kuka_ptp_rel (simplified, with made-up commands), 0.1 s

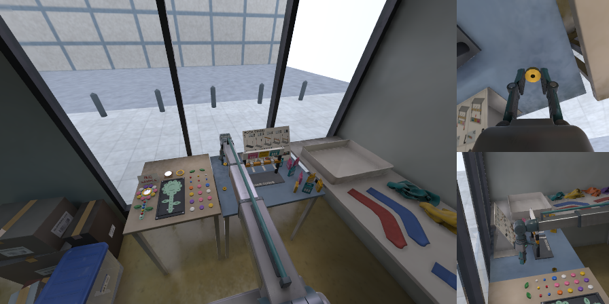R joints 2 87 210 210 0 -88 -152, 928 -22 42, 0 1 -100, 49 87 0, 29. Torso joints 619. Base. Camera 40 151 823, 78 -17 -60, -22 -98 0

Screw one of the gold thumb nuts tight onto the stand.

PTP_REL {A1 0.66, A2 1.69, A3 -1.7, A4 -1.7, A5 -0.12, A6 -1.75, A7 -0.92}
GRIP(0.0)
